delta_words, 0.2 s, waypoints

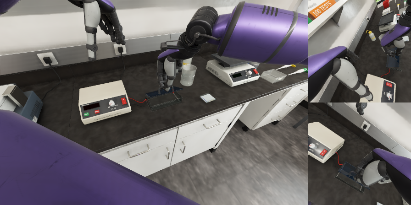R 61 410 560, -4 99 -11, -37 9 92, 5, tips 27 66 218, 42 97 219, 11 96 219, -17 71 104, -37 71 94. L -207 208 581, -1 100 0, -40 0 -92, 168, tips 26 19 216, 37 -183 218, 7 -183 219, -22 -184 213, -49 -181 180. Camera 538, 0 69 72, 100 1 0

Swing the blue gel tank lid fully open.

R left 8 up 17 away 21 tipnear 3 tipright 1 open 5t500497500i500503500m500503500r500500502l501499501 L right 0 tipaway 0
